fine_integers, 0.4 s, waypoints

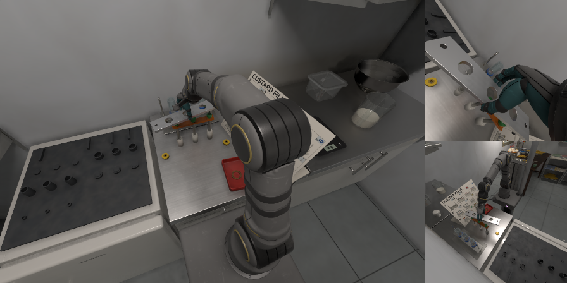R 539 57 210, -1 -1 -100, 98 22 -1, 48, tips 13 7 105, 20 68 105, 6 68 105. Base. Head -19 52. Camera 11 134 690, 59 -21 -78, -33 -94 0
53949,5661,20995,19649,24496,-169,4828,1256,719,10470,1987,6802,10523,581,6813,10506,0,0,0,-3383,8992

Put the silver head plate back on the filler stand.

64420,3345,21770,21019,23207,-174,3341,1545,3316,9972,1881,5510,10339,536,5494,10201,11,-5,0,-3383,8990
